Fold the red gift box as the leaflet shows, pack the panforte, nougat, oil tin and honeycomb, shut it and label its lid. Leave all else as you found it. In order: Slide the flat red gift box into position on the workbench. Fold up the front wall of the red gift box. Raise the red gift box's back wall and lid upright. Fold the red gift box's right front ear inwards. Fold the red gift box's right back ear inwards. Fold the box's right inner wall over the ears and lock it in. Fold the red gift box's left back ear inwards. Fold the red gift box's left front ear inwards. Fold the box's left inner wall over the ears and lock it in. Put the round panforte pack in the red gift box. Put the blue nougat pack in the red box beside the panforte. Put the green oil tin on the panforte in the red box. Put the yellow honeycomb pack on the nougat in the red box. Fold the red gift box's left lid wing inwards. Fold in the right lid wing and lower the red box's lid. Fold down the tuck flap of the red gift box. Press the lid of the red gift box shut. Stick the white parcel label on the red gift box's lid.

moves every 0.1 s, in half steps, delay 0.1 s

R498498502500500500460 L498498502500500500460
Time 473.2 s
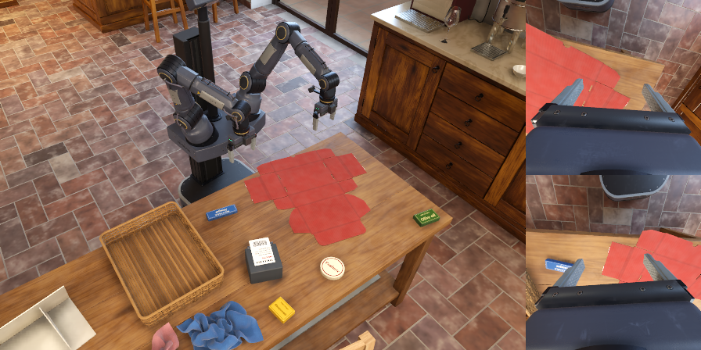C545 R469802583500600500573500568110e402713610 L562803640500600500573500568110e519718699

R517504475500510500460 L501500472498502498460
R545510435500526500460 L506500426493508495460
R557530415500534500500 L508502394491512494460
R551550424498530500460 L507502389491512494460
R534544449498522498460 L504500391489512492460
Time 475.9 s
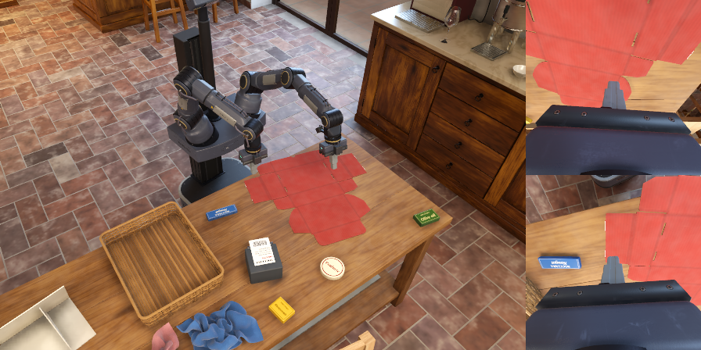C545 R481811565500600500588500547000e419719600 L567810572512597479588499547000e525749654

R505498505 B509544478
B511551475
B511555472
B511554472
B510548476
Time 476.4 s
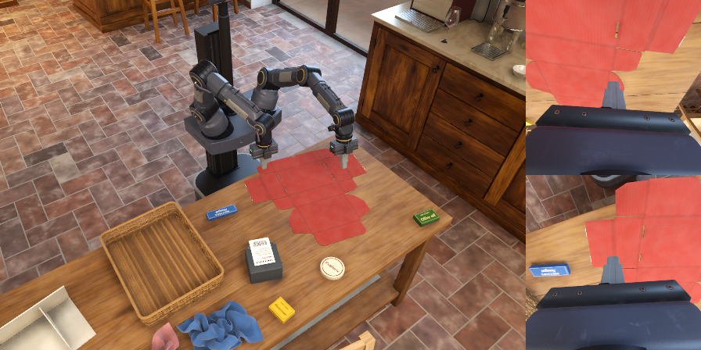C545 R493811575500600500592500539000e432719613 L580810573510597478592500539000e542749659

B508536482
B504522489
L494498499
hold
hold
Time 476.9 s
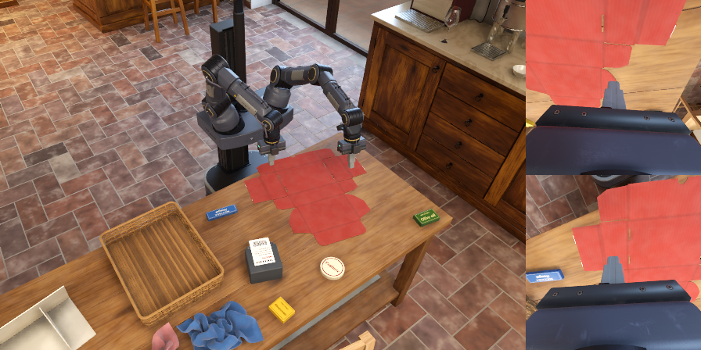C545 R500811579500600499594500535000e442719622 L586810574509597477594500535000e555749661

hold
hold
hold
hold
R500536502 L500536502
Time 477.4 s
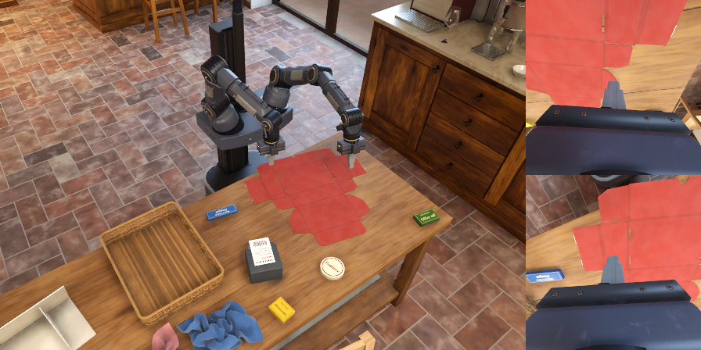C545 R500811579500600499594500535000e442719622 L586810573509597477594500535000e554750661

R502576502 L502576502
R502592502 L502594502
R502588502 L502588502
R500578502 L500578502
R500572502 L500572502
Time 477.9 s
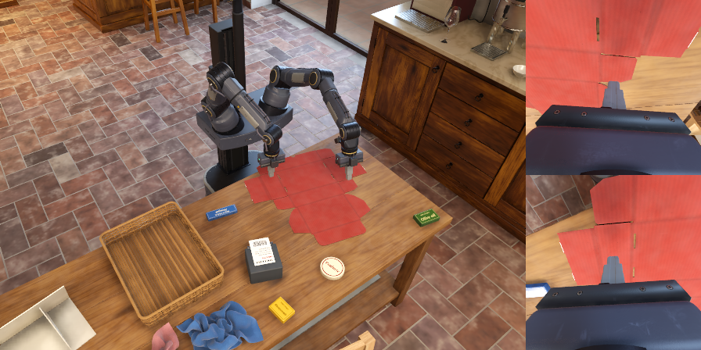C545 R500831579500600500594500535000e448724617 L586830573509597478594500535000e557754660

R500552502 L502552502
R500536502 L502536502
R500516502 L500516502
R502516502 L499514506
R506516509502496500500 L506514523502496502500
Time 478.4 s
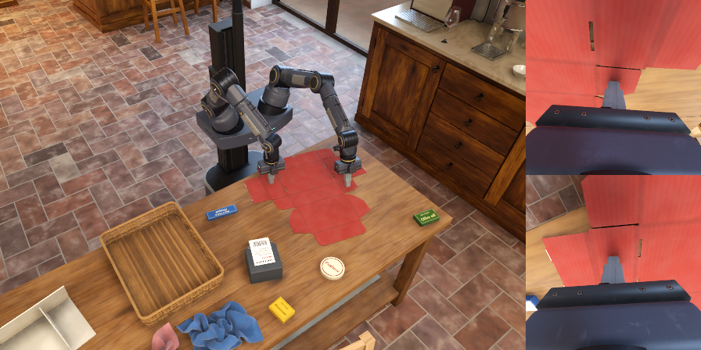C545 R500840579500600499594500535000e453728613 L586839573509597477594500535000e558758658

R514516515502490500500 L514514543502490502500
R520516522502488500500 L520514557504488501500
R522516524502488500500 L521514561504490501500
R523516527500488498500 L521514561504488501500
R523516527500488498500 L521514561504488501500
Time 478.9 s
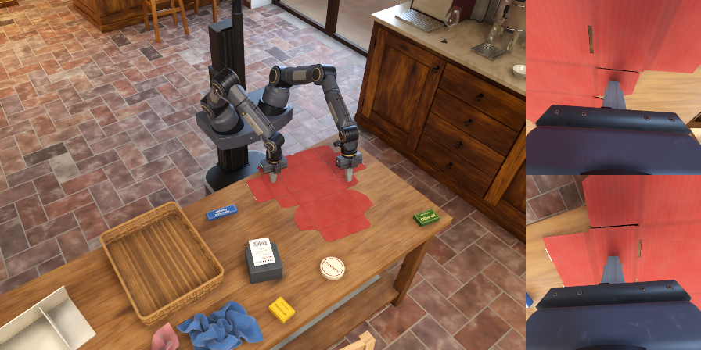C545 R503840581499600499591501541000e454729613 L589839582510597476591501541000e560751664

R523516527502488498500 L521514561504488499500
R525516527502488498500 L521514563506488499500
R525516527502488500500 L519514563506488501500
R525516527502488500500 L519514563504488501500
R525516527502488498500 L519514563504488501500
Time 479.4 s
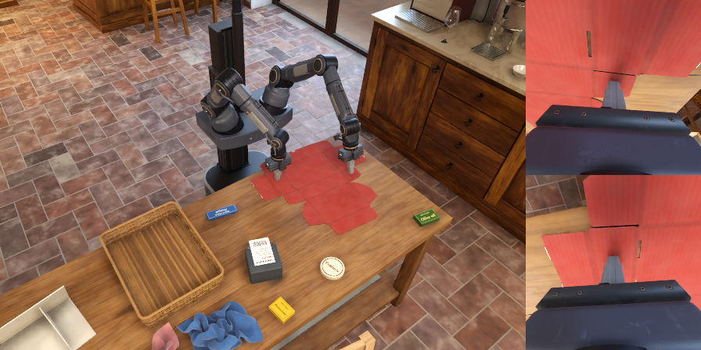C545 R508840586499600499586501551000e457729614 L594839596513597477586501552000e562743671

R525516527500488498500 L519514563504488501500
R525516529500488498500 L519514561504488501500
R525516527502488498500 L518514558506490501500
R516516521 L510514543506494501500
R510512514 L506510523506496501540
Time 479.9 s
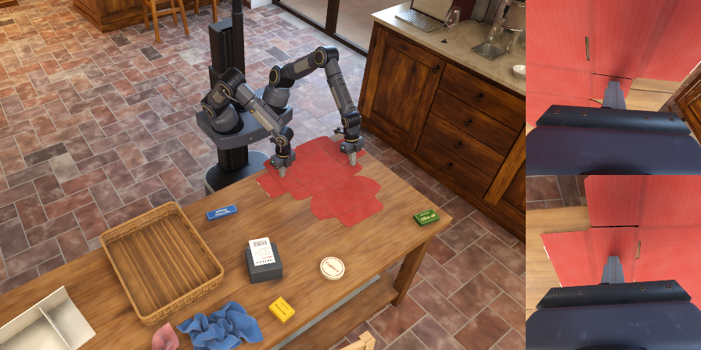C545 R514840590499600499580501560000e460729615 L598839609515597478580501559000e563737679

R504488511 L502484513504498501540
R502464513 L497458506504500501540
R496450524497500495500 L479448484507502503540
R488460541491500492500 L456464463515502509540
R484484562485502491500 L439490446522502514540
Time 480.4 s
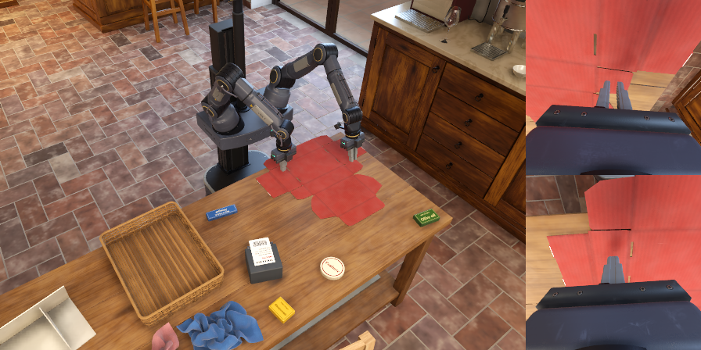C545 R514833595502600498580500560000e457726618 L595832608512598484580500560019e561734681

R481502580484502489500 L429504434523504517540
R477508589482502486500 L422510428525504519540
R475508591482502486500 L427508435523502517540
R477508591482502486500 L452506461514502511540
R479508590482502486500
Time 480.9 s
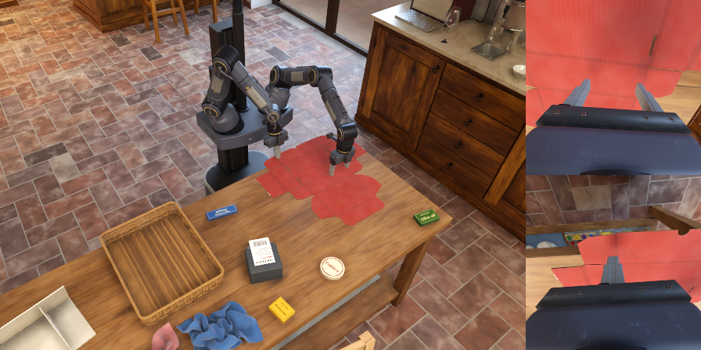C545 R508833617513597482581500559000e453715634 L577833591497600505582500557091e555751661

R479508590482502488500e524480598 L500498502
R480508586484502489500e525488596
R486506554491502492500e515494562
R494502521e508500524
R500500502500502500500e504502501
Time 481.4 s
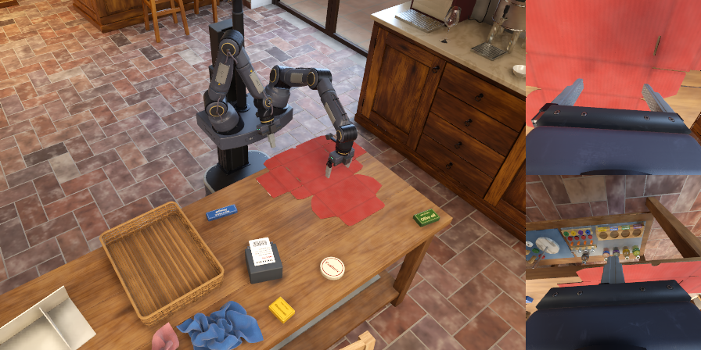C545 R504835636522593469582500558000e457710658 L576833590496600506582500557110e554753659

Re503502496
hold
hold
R511526498500502500500 L504518501500502500500
R522552494 L510536500500504500500
R525552488500502500500 L510536500500504500500
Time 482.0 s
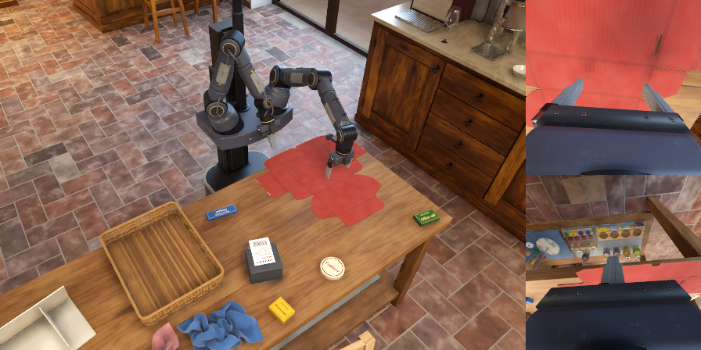C545 R505837635521593469582500557000e461711660 L577834590496600505582500557110e555754658

R523538484 L504524501
R520520479498502498500 L498518502
R519504477 L498522502
R514478482
R506458489 L498522502
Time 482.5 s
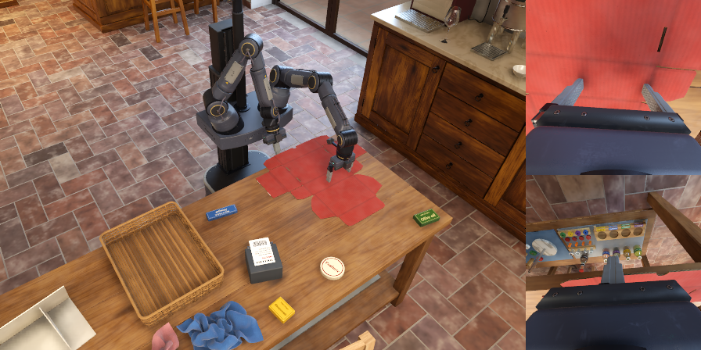C545 R511846631521592468583500555000e478719667 L578840590497600505583500555109e556757657

R503446493
R506440491500500500500
R509428485
R514414478
R520410471
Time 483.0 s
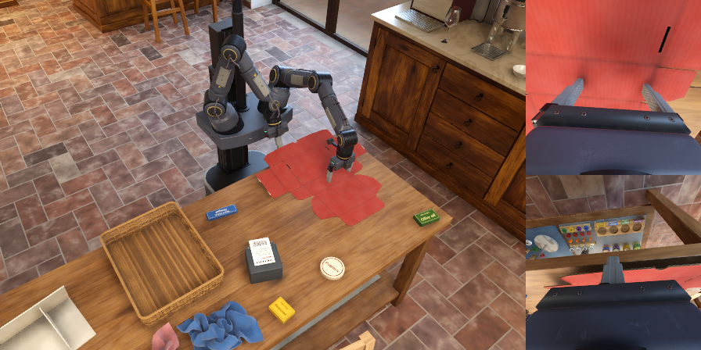C545 R512832628521593469583500555000e458712649 L578840590497600505583500556109e556757657

R525410464
R530412457
R534418451
R537428446
R540430440
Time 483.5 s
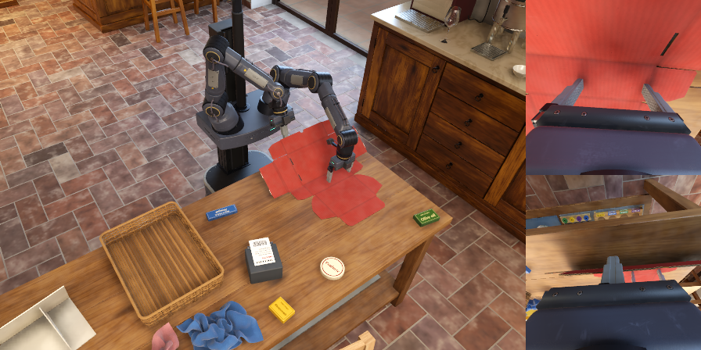C545 R518810619521593469583500555000e443710644 L578840590497600505583500556109e556757657

R542438437
R540450438
R526470460
R506492489
R482520529
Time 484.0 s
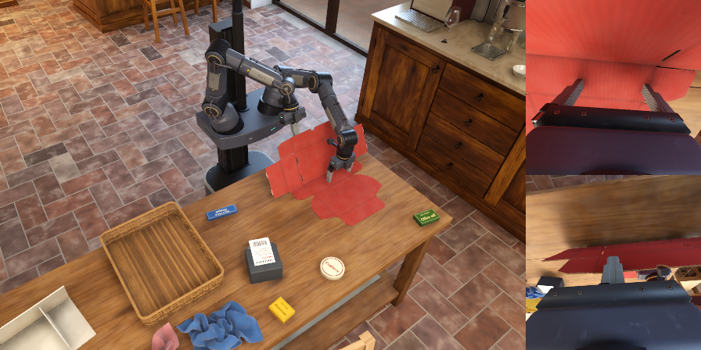C545 R529794603521593469583500555000e446712640 L578840590497600505583500556109e556757657

R463544558
R457558567
R458566563
R463574556
R466582553
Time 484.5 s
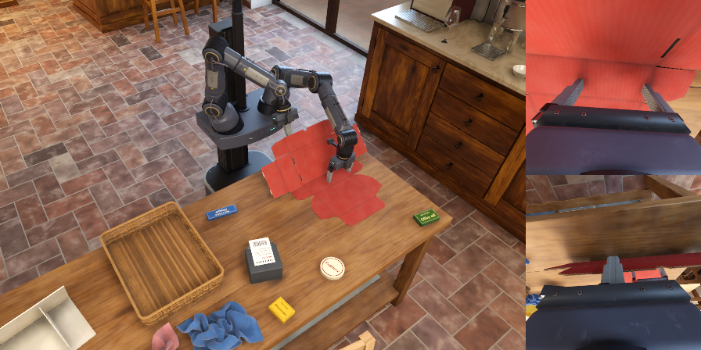C545 R520806616521592468583500555000e442710643 L578840590497600505583500556109e556757657

R471584543
R475590538
R480592529
R485592524e592522530 L495518503
R488588520e603530550 L495496505
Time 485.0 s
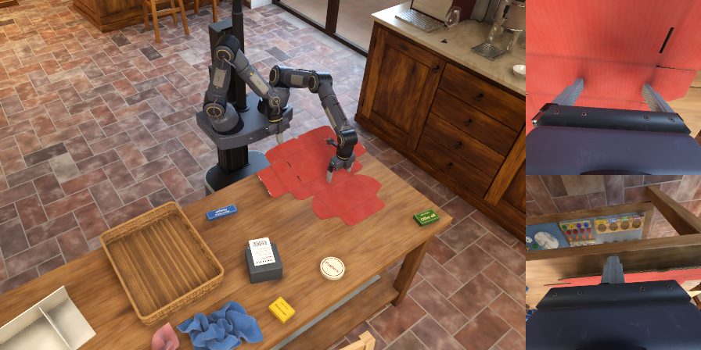C545 R513827626521592468583500555000e456711649 L578840590497600505583500556109e556757657

R488582518e606538583 L494474509
R492544513e567526567 L485458524500502500500
Re525510529 L476458542496502497500
L469476557494500497500
R498500500 L463488568494500497500
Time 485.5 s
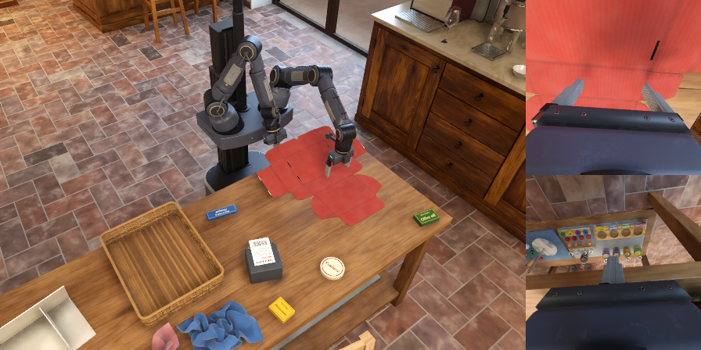C545 R511846630521593468583500555000e476718663 L576833594497600504584500555110e555748662

L462492572494500497500
L463498568496500497500
L473514548498500498500
L485530526
L494538511
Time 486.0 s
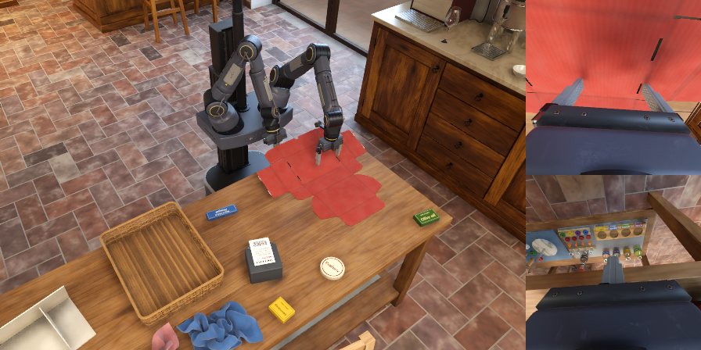C545 R511846630521593469583500555000e476718663 L567833611500600500583500555110e552732675

L499534504
L500532502
L498526502
L498522502
hold
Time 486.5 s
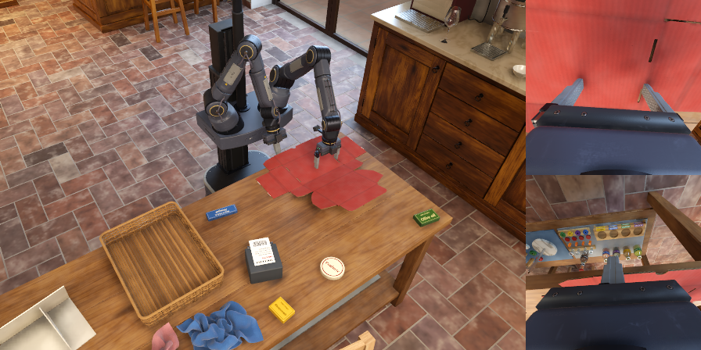C545 R511846631521593468583500555000e476718663 L566840612500600500583500555110e553734673

hold
hold
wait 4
R498500498
hold
R500500500
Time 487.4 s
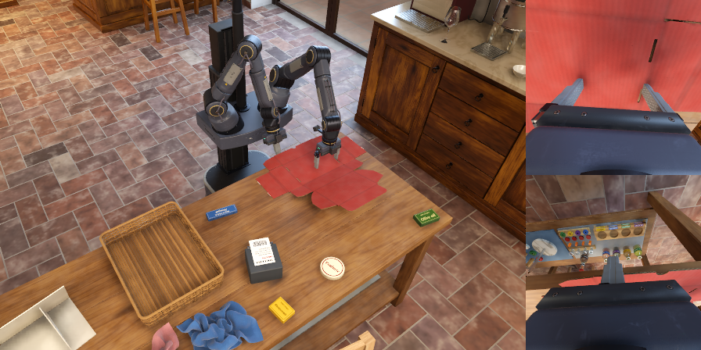C545 R511846630521593468583500555000e476718663 L566840612500600500583500555110e553734673

hold
R502494498
R503482494
R503472493
R503470493
R506466489
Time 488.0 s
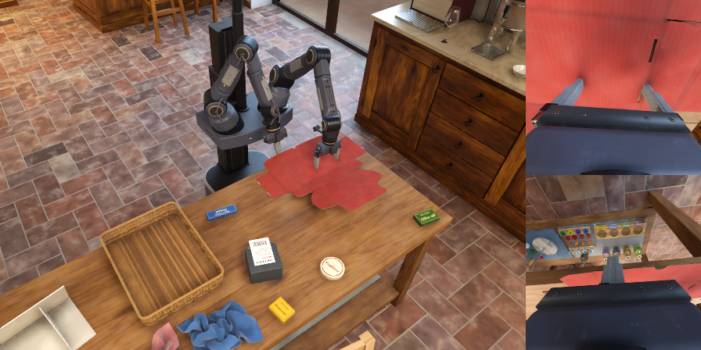C545 R511843630521593469583500555000e471716656 L566840612500600500583500555110e553734673

R511458486
R518454479
R522454472
R527458464502500498500 L497524504
R530466459506500499500
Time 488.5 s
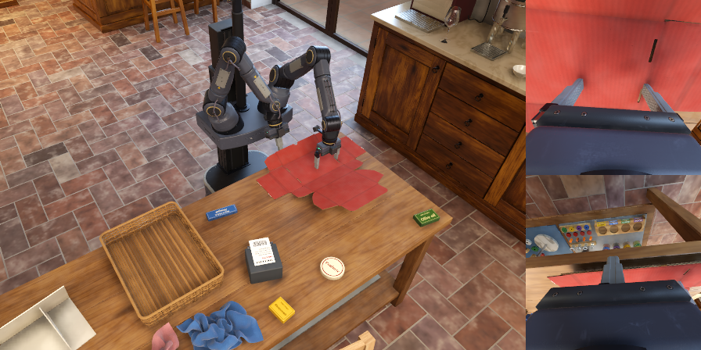C545 R513832625520593469583500555000e459713646 L566840612500600500583500556109e553734673

R533472455510500500500
R534480451513500498500
R534488449516500499500
R534498451516498499500
R533508453516498499500
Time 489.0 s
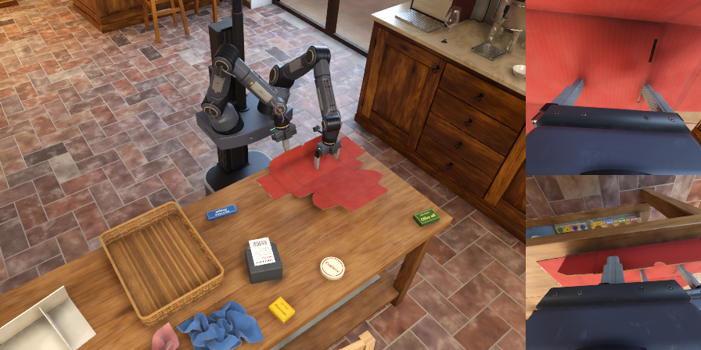C545 R521826614520596479583495555000e454715634 L566840612500600500583500556109e553734673

R531520455516498499500
R526530460514500501500
R520534467512500500500
R515534476510500502500
R512536478506500501500
